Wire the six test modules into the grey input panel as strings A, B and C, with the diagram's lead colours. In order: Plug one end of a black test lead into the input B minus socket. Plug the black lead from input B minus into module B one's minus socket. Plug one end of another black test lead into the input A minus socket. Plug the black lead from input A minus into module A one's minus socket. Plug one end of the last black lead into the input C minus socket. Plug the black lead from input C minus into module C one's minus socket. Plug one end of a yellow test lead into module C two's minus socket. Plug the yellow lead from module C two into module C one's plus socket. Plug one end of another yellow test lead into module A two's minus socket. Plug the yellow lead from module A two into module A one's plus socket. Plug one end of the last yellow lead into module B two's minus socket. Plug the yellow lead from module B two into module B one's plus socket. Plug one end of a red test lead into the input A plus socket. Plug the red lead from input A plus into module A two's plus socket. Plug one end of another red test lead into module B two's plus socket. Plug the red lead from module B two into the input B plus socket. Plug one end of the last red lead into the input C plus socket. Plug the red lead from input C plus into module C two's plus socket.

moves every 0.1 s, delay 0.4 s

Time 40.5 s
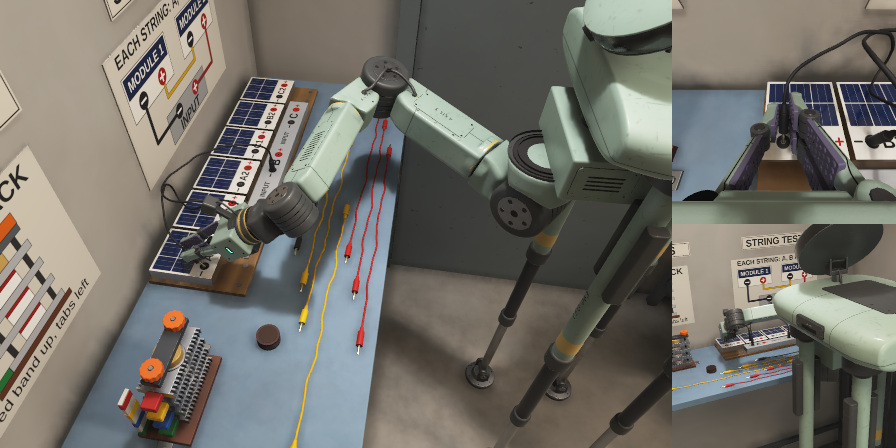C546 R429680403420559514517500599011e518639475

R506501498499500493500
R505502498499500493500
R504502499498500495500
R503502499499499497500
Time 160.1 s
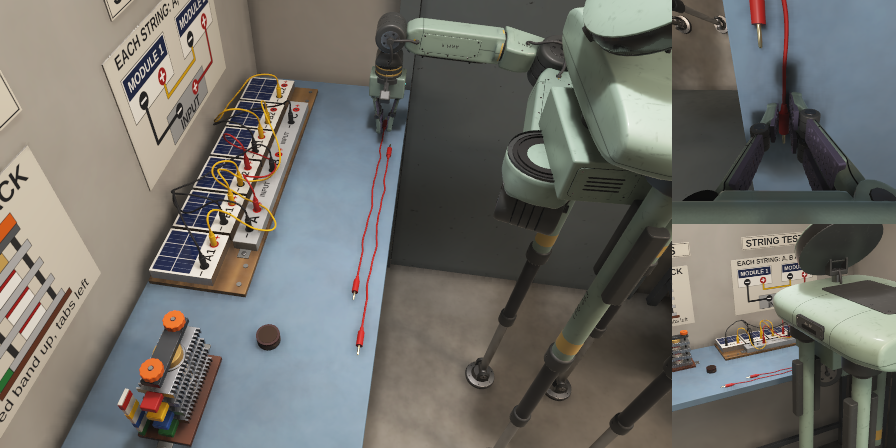C546 R526695521500600500401500516012e614642502

R490459501495514502500
R487446502493519502500
R480442502491522504500
R471441504489526506500
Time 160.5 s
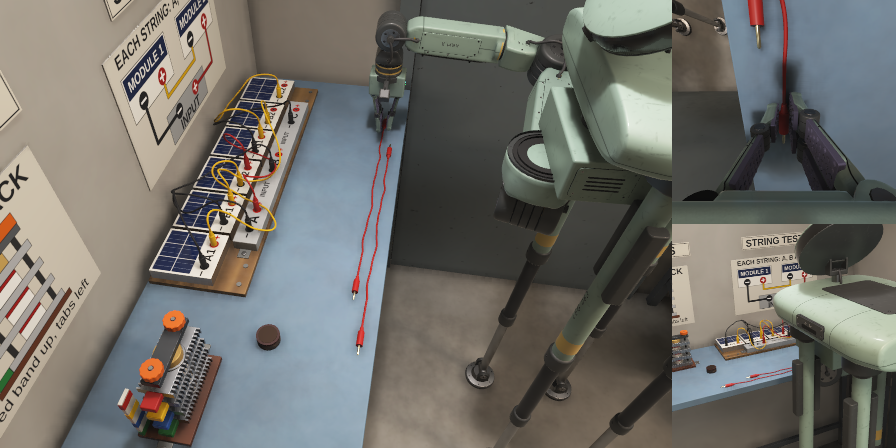C546 R526692521500600499402500519011e614641502

R461448505487529508500
R453459507486530510500
R446474508488528512500
R438483509488529515500e474502504
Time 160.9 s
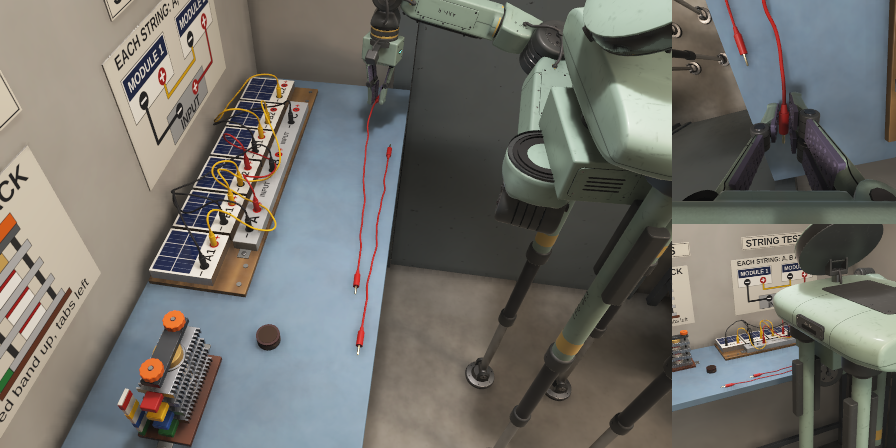C546 R519671522494599489411499545011e607633501

R434492510490529517500
R432497511491528518500
R431502512493529519500
R432506512495529520500
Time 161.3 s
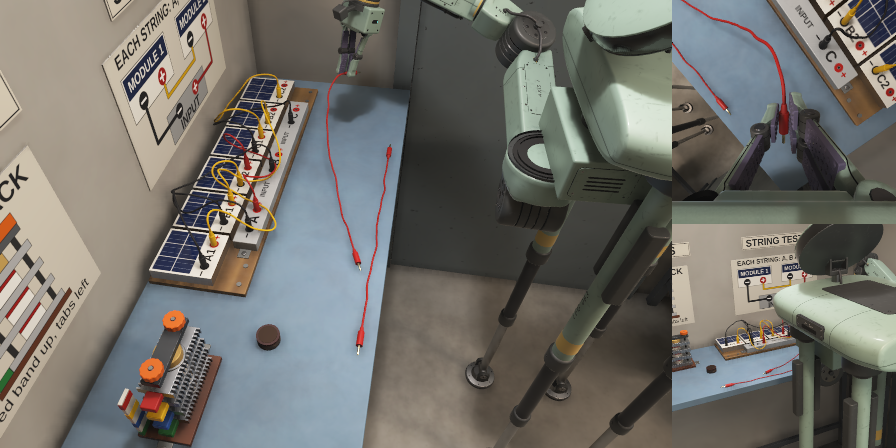C546 R496655524470592476440501580011e591629502

R437513512497528520500
R443523511499528520500
R454534509500525518500
R469539505501519515500
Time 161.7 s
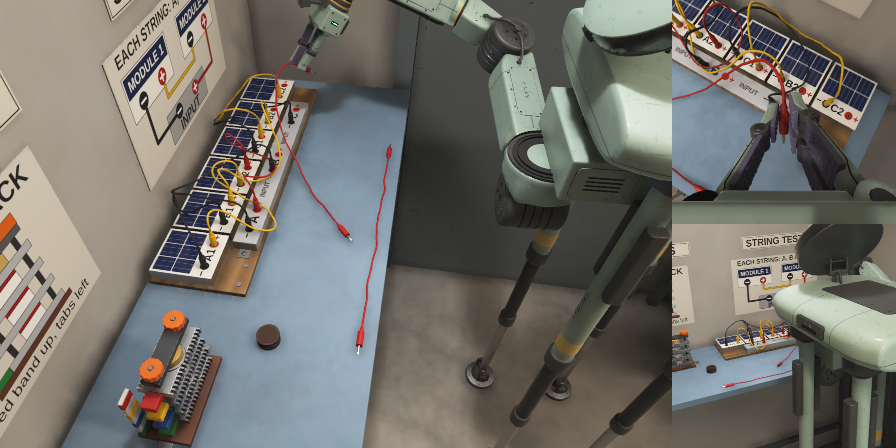C546 R472654528444581482471501596011e585632504

R484536502501513510500
R494532500501508506500e505499500
R498521500501504503500
R500510500
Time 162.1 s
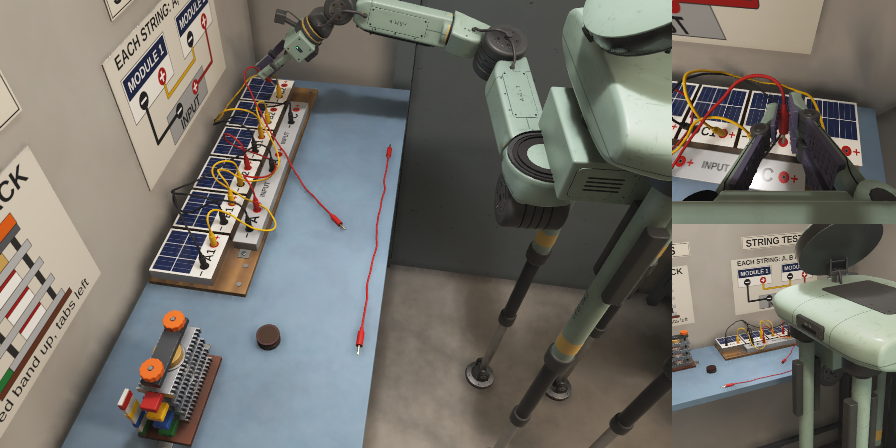C546 R450664532423564505506500600011e583637505

hold
hold
hold
R504504500
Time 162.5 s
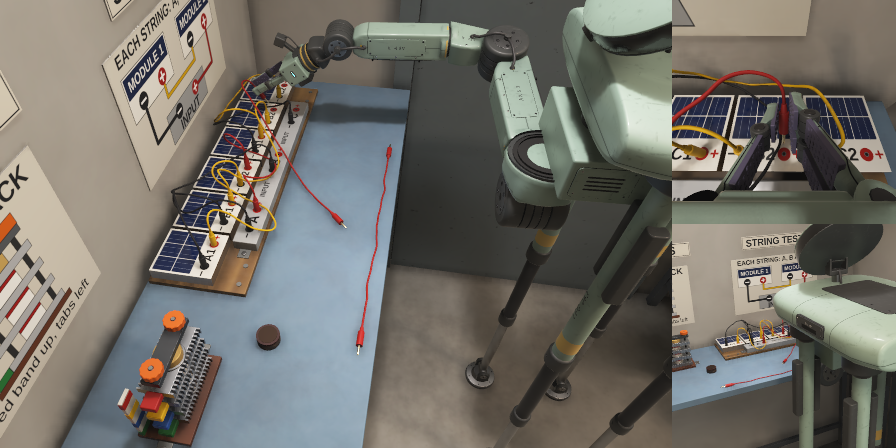C546 R447674532419557513516500599011e585638506

R508508500
R508510500
R505508499
R502507499
